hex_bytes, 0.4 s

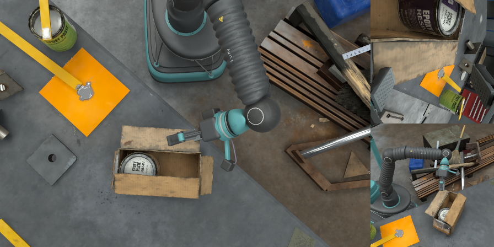R -12 820 49, -76 62 -19, -60 -79 -15, 96. Camera 990, 0 99 11, 100 0 0

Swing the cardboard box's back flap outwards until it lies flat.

A0E8A77F77938CC767000
